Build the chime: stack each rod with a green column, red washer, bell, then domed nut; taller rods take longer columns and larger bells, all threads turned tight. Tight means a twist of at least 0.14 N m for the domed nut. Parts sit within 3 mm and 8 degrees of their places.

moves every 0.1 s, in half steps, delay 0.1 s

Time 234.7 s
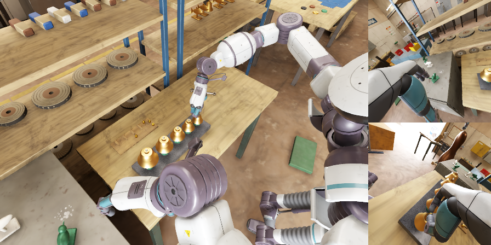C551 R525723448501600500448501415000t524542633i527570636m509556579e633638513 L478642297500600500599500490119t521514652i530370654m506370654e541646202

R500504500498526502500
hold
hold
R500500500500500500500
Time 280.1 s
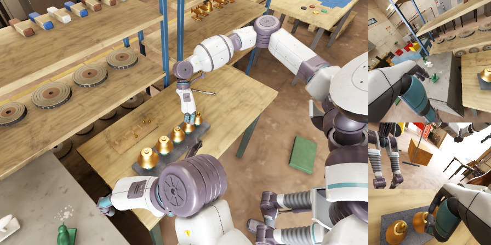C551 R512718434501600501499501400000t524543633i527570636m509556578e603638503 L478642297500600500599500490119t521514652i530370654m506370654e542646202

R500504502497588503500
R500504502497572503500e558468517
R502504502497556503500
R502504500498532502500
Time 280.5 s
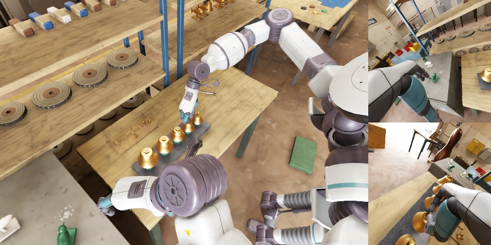C551 R512718434500600500444500417000t524543633i527570636m509556578e617631508 L478642297500600500599500490119t521514652i530370654m506370654e541646202

R500504500498512502500
hold
hold
R500500500500500500500
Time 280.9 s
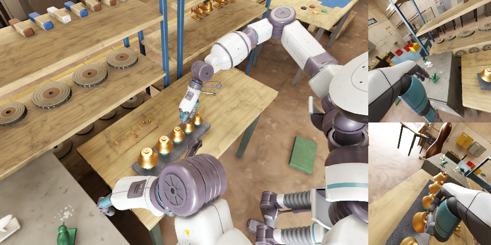C551 R512718434500600499436499423000t524543633i527570636m509556578e620629509 L478642297500600500599500490119t521514652i530370654m506370654e541646202

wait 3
Rt501508497
R500502500t501504498i501495497
R502504500502498500500t500499500i500500499
R502504500502494500500i500501500
R502504500500490500500i500501500
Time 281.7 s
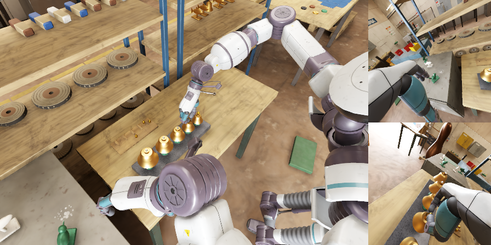C551 R512718434500600500436500423000t524543633i527571636m509556578e620629509 L477642297500600500599500490119t521514652i530370654m506370654e541646202

R500502500500476502500t500498500i500501500
R500502502500458500500t500497500i500502500
R500502502500436500500t500494500i499506500m500500502
R500502500500420498500t500493500i498511499m500499507
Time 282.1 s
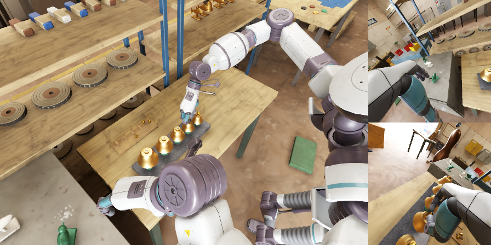C551 R512718435499600500451500413003t524541633i527572636m509556578e618632508 L478642297500600500599500490119t521514652i530370654m506370654e541646202

R498502498500408498500t500496500m500498509
R497500497500396498500t500499500i499504499m500498509e404516460
R499500496500390498500t500501500i500499500m500500507
R499498496500388498500m500500505
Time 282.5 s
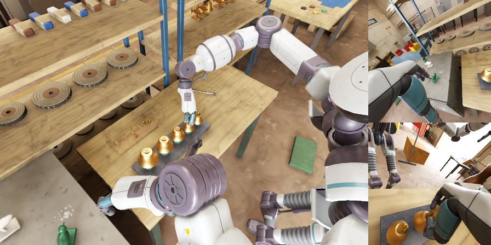C551 R513719434498600500514500401013t524535633i526583635m509554587e603639504 L477642297500600500599500490119t521514652i530370654m506370654e541646202

R500500498503388497500i500498500e403498441
R500500498503388497500
R500498498505388497500e421482441
R500500498504390499500e432476446
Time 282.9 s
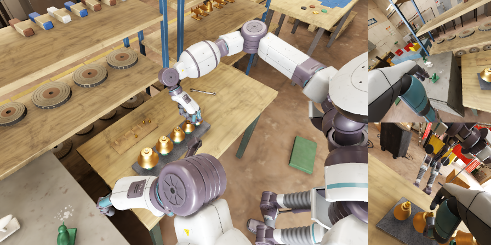C551 R513719434499600497582499442011t524536633i526580635m509554592e585639493 L477642297500600500599500490119t521514652i530370654m506370654e541646202

R500498498504390499500e444440446
R502500500504388499500e453420446
R500494502504388501500
R502498500504388501500
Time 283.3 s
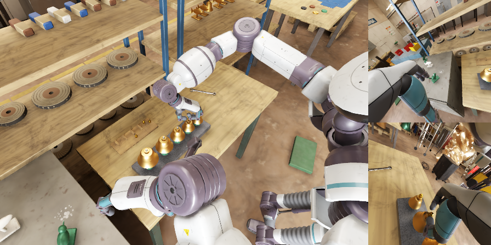C551 R513719433500600497598500519011t524536633i526580635m509554592e573629482 L477642297500600500599500490119t521514652i530370654m506370654e541646202

R500500502504388501500
R499498504503388503500
R502500502502390502500e527468516
R502498500502390502500
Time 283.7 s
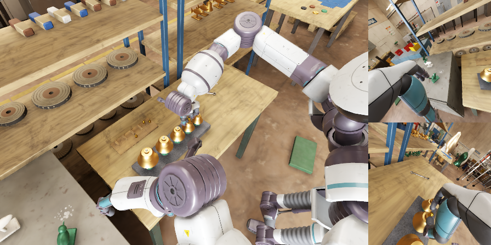C551 R514719434502600499553500585011t524536633i526580635m509554592e573624481 L477642297500600500599500490119t521514652i530370654m506370654e541646202

R500496500502388502500e555466537
R500498502499388504500
R500498502499388504500e588480557
R500498502499388504500
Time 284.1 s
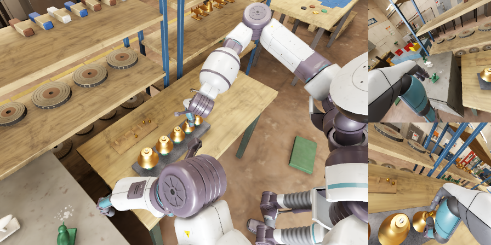C551 R513719434502600500475501597011t524536633i526580635m509554592e584618489 L477642297500600500599500490119t521514652i530370654m506370654e542646202

R500498500497388503500e611494562
R500498502497390503500
R500496500497402503500e610528558
R500496500495420503500e593554550
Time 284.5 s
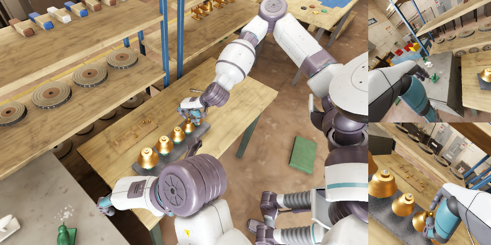C551 R513719435502600502413501549011t524536633i526580635m509554592e604616500 L478642297500600500599500490119t521514652i530370654m506370654e541646202

R498498502495448503500
hold
hold
hold
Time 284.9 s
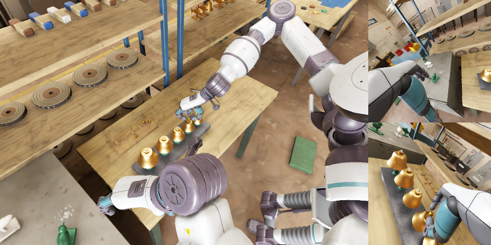C551 R513719435500600501401500511011t524536633i526580635m509554592e617622507 L478642297500600500599500490119t521514652i530370654m506370654e542645202

hold
hold
Rt500501500i500498500
Rt500504500i500495500
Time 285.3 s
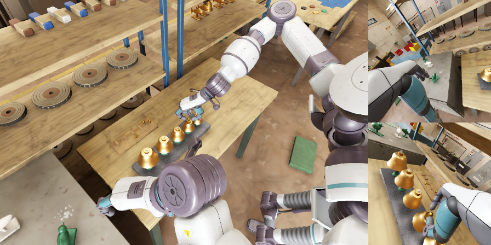C551 R513718435500600500401500512011t524536633i526580635m509554592e617623507 L477642297500600500599500490119t521514652i530370654m506370654e542646202

R500500498500502500500
Ri500495500
R498500500500502500500t500502500i500495500
R498500500500504500500t500502500i500495500
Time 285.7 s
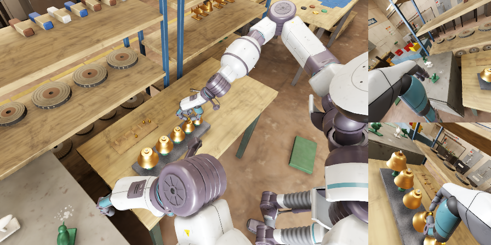C551 R513719435500600500401500513005t524539633i526575635m509554592e617623507 L477642297500600500599500490119t521514652i530370654m506370654e541646202

R500500500500506500500t500503500i500495500
R500500500500512500500t500504500i500495500
R500502500500524500500t500504500i500500499
R502502500500542500500t501501499i501498498
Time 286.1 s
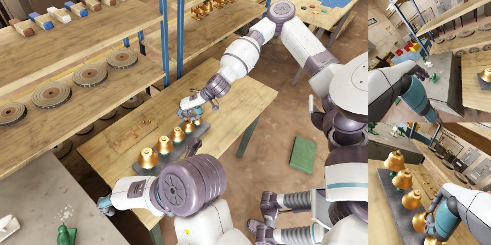C551 R513718435500600500402500518000t524542633i527570636m509554592e616623506 L477642297500600500599500490119t521514652i530370654m506370654e541645202

R502502500500562500500t501504498i501494497m500500497e444496477
R500502500500586498500t502507496i502490495m500499496
R500502500502602498500
R502502498502608498500t501508496i502490495m500500496e388500440
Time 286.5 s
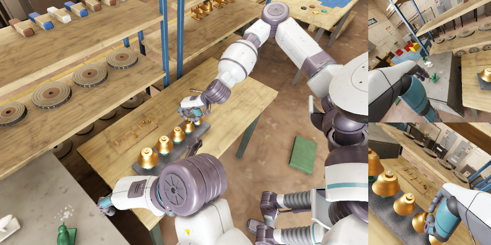C551 R513718435500600498418501558000t524542633i527570636m509554590e605623502 L478642297500600500599500490119t521514652i530370654m506370654e541646202

R502502498502610498500m500500496
R500504498503610497500m500500496e403512439
R500504498503610497500m500500496e413510439
R500504498503610497500
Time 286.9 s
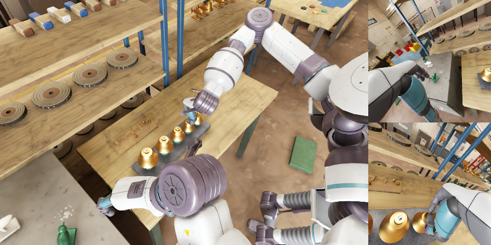C551 R514718435500600498484502599000t524542633i528570636m509553585e585625491 L477642297500600500599500490119t521514652i530370654m506370654e541646202

R500504498503610497500t501509497m500500496e444528459
R500504498501610496500
R500504498500610498500m500501498
R500504498500608498500e487530493
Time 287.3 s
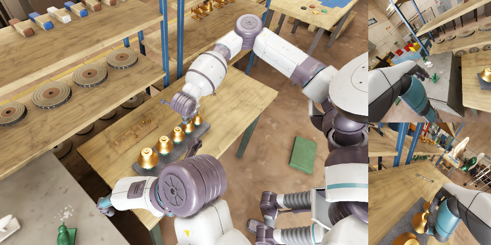C551 R514718434500600499560501580000t524542633i528570636m509553581e574629484 L477642297500600500599500490119t521514652i530370654m506370654e541646202

R498504500498608498500m500502499
R498504500498610498500
R500504500498610498500e527524527
R500504500498610498500
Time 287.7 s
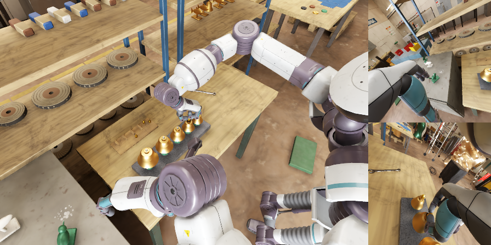C551 R514718433500600500599500514000t524542633i528570636m509555579e574635484 L477642297500600500599500490119t521514652i530370654m506370654e542645202

R500504502498610500500
R500504502498610500500e565512549
R500504502498610502500
R500504502498612502500
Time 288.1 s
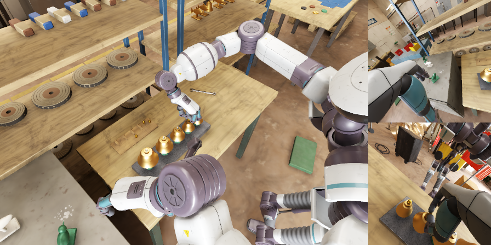C551 R513718433500600500579500439000t524542633i528570636m509556579e584638492 L477642297500600500599500490119t521514652i530370654m506370654e541646202

R500504502498612502500e598500557
R499504504498610502500
R501504504498608502500
R502504502497600503500e594482538
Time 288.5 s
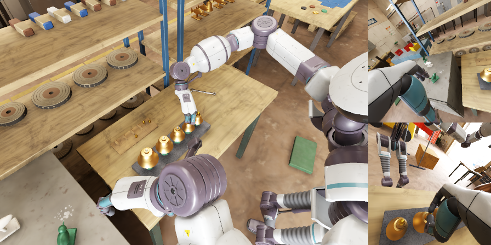C551 R512718434501600501511501401000t524542633i528570636m509556579e602637503 L478642297500600500599500490119t521514652i530370654m506370654e541646202

R502504502497590503500
R502504502497574503500e558466517
R502504502497556503500
R502504500498534502500
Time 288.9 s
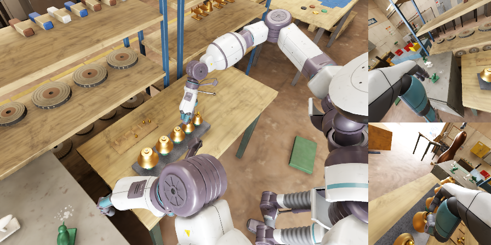C551 R512718434500600500449501414000t524542633i527570636m509556579e617631508 L478642297500600500599500490119t521514652i530370654m506370654e541646202

R502504500498516502500
hold
hold
R500500500
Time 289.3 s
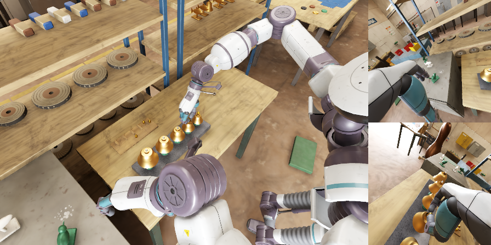C551 R512718434500600499435499424000t524543633i527570636m509556579e620629509 L477642297500600500599500490119t521514652i530370654m506370654e541646202

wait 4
R502502500t501504498i501495497
R502504500502496500500t499500500i500499500
R502504500502494500500t500499500i500501500
R502504500500492500500
R502504502500478500500t501498500i500502500
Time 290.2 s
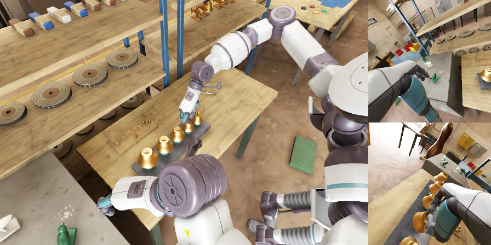C551 R512718434499600500437499422000t523542633i527570636m509556579e620629509 L477642297500600500599500490119t521514652i530370654m506370654e541646202

R500502502500458500500t500498500
R500502500500436498500t500495500i499505499m500500501
R500502500500420498500t500493501i498510499m500499506
R498502498498408498500t500495500i498510498m500500507
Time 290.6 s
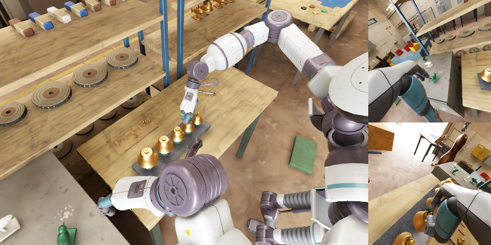C551 R513719435499600500462500408005t524540633i527574636m509556579e616634508 L478642297500600500599500490119t521514652i530370654m506370654e541646202

R498500498498396498500t500499500i499504499m500500507e402520460
R499500496500390498500i500499500m500500507
R499500496502388498500m499499506
R500500498502388498500e401496441
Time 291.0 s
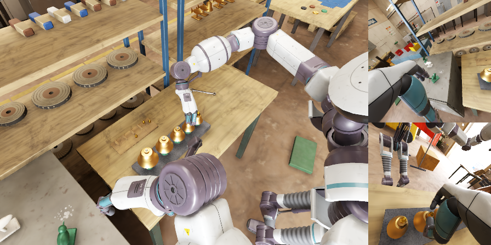C551 R513719434499600498533499406012t524536633i526581635m509555588e599639501 L477642297500600500599500490119t521514652i530370654m506370654e541646202

R500500498503388497500m500500502
R500498498505388497500
R500500498504388499500m500500501e432478446
R500500498504388499500e441440444
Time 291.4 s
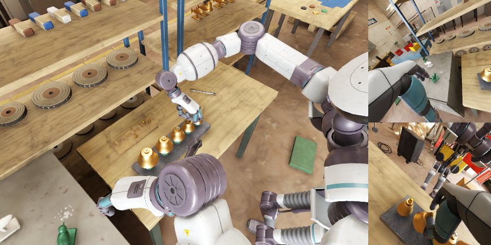C551 R513719434499600497591499459011t524536633i526580635m509554592e581639490 L477642297500600500599500490119t521514652i530370654m506370654e541646202

R502500500504388499500e451414444
R502496500504388501500e470426458
R502498500504388501500
R500498502504388501500e504480501
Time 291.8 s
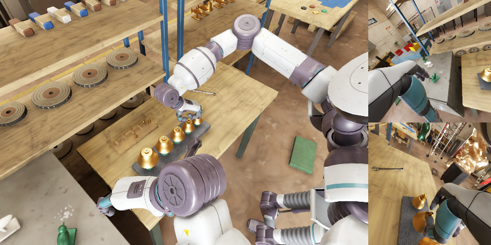C551 R514719433501600498592500538011t524536633i526580635m508554593e572626481 L477642297500600500599500490119t521514652i530370654m506370654e541646202

R501500504503390503500
R499498504502390502500
R500496502502388502500e541462526
R500498500502388502500
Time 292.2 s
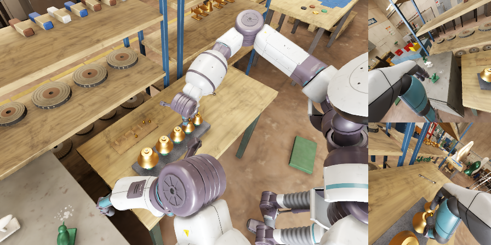C551 R514719434502600499536501593011t524536633i526580635m508554593e575622483 L477642297500600500599500490119t521514652i530370654m506370654e541646202

R500498500499388504500
R502500500499388504500e589482559
R500498502499388504500
R500498500497388503500e611494562
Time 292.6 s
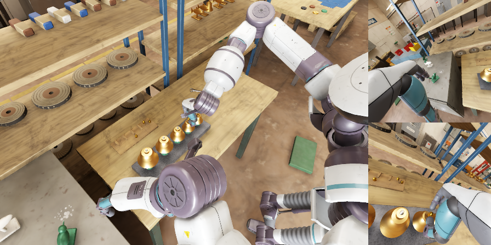C551 R514719434502600500457501590011t524536633i526580635m508554593e588617491 L477642297500600500599500490119t521514652i530370654m506370654e541646202

R500498500497388503500
R500496500497400503500e610532558
R500498500495420503500e593552550
R500498502495450503500
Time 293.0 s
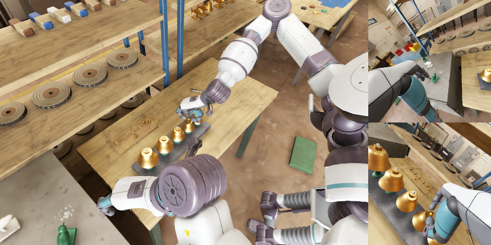C551 R513719435502600502406501533011t524536633i526580635m508554593e610618503 L478642297500600500599500490119t521514652i530370654m506370654e541646202

R500500502495478503500
hold
hold
hold
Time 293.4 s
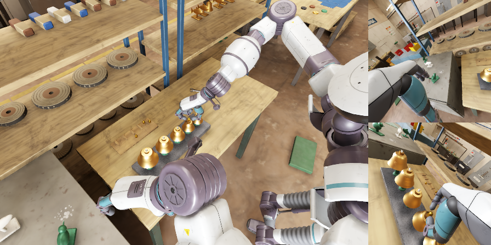C551 R513719435500600500401500511011t524536633i526580635m508554593e617622507 L477642297500600500599500490119t521514652i530370654m506370654e541646202

Rt500503500i500496500
R498500502500502500500t501504500i501495500
Ri501495500
R498500500500502500500t500503500i500495500
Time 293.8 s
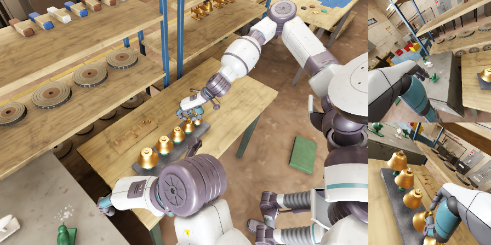C551 R513719435500600500401500512007t524538633i526577635m508554593e617622507 L478642297500600500599500490119t521514652i530370654m506370654e541646202

R498500498500504500500i500495500
R498500500500504500500t500502500i501495500
R498500500500508500500t500503500i501495500
R500500500500516500500t500499500i501495500
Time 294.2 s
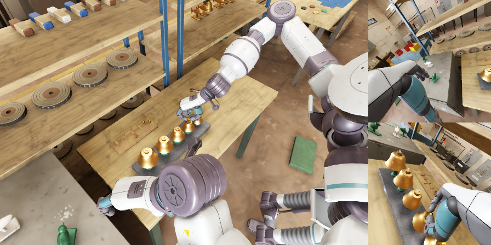C551 R513719435500600500401500514001t524541633i527572635m508554593e617622506 L477642297500600500599500490119t521514652i530370654m506370654e541646202

R500500500500532500500t500501499i500499499
R500502500500552500500t500503498i500497497m500500497
R502502500502574498500t501506498i501495497m500500496
R502502498502594498500e401494455
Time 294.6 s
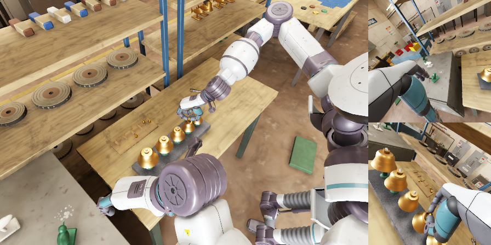C551 R513719435500600499407500536001t524541633i527570635m508554592e612623505 L478642297500600500599500490119t521514652i530370654m506370654e541646202

R502502498502606498500t501506499m500500496
R500502498502610498500i501493497m500500496e389504438
R500504498503610497500t501507498m500500496
R500504498503610497500i501492496m500500496e409512441
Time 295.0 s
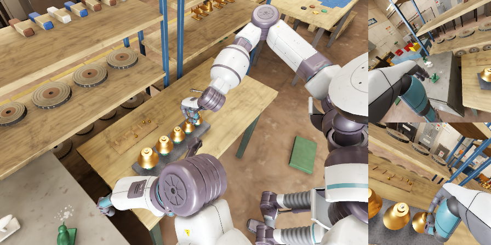C551 R513719435500600498455501589000t524542633i528570636m508554587e592624496 L478642297500600500599500490119t521514652i530370654m506370654e541646202

R500504498503610497500e419510441
R500504498503610497500t501508496i501492495m500501497e435514451
R500504498503610497500
R500504498501610496500t502509496i502490494m500501497
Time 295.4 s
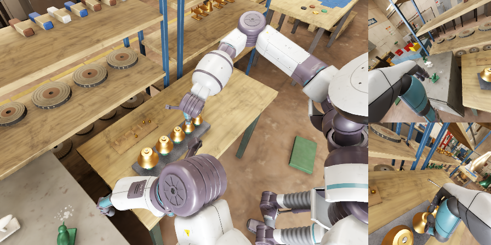C551 R514718434499600499533501594000t524542633i527570636m508555583e577627485 L478642297500600500599500490119t521514652i530370654m506370654e541646202

R500504498500608498500e482534490
R498504498500608498500
R498504498498610498500e506526510
R498504500498610498500
